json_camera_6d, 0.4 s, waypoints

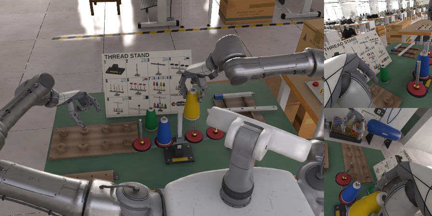R 107 -41 1131, 1 78 62, -80 -37 47, 35, tips 14 25 134, 26 76 135, 7 76 135, -11 47 60. L -261 31 1193, 48 74 47, -47 67 -58, 47, tips 12 -8 134, 16 -94 136, 7 -47 80, -11 -43 72. Base. Camera 1028, -1 -77 -64
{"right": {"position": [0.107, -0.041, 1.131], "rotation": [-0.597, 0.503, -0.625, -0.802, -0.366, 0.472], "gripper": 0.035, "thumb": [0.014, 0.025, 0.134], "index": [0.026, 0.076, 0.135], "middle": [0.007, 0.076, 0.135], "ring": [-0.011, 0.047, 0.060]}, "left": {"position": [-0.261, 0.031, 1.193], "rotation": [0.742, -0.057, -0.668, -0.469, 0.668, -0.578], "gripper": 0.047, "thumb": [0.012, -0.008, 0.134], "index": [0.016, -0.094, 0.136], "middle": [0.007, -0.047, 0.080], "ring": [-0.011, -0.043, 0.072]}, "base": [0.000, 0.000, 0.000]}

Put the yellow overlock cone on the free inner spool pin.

{"right": {"position": [0.127, -0.057, 1.168], "rotation": [-0.621, 0.513, -0.592, -0.783, -0.394, 0.481], "gripper": 0.020, "thumb": [0.015, 0.045, 0.129], "index": [0.025, 0.065, 0.133], "middle": [0.006, 0.067, 0.132], "ring": [-0.011, 0.047, 0.060]}, "left": {"position": [-0.261, 0.031, 1.194], "rotation": [0.742, -0.057, -0.668, -0.469, 0.667, -0.579], "gripper": 0.046, "thumb": [0.012, -0.008, 0.134], "index": [0.016, -0.094, 0.136], "middle": [0.007, -0.047, 0.080], "ring": [-0.011, -0.043, 0.072]}, "base": [0.000, 0.000, 0.000]}
